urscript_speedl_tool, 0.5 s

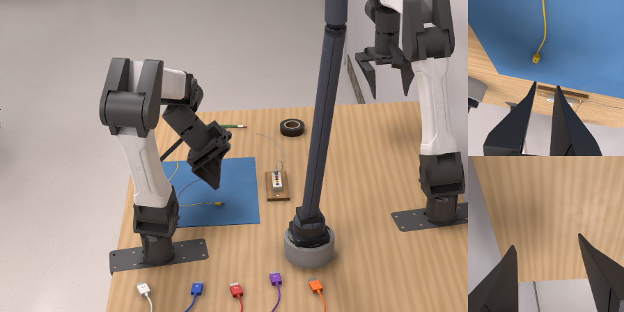R 335 869 1681, 0 100 -5, -99 -1 -14, 75. L -89 944 1436, 59 80 -7, 5 5 100, 24. Camera 993, -3 52 85, 100 5 0

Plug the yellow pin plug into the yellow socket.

speedl(in_tool([0.000, 0.000, 0.000, 0.00, 0.00, 0.00]), a=5) # right
rq_move(0) # right
speedl(in_tool([0.027, -0.019, -0.015, 0.08, -0.17, 0.22]), a=5) # left
rq_move(175) # left
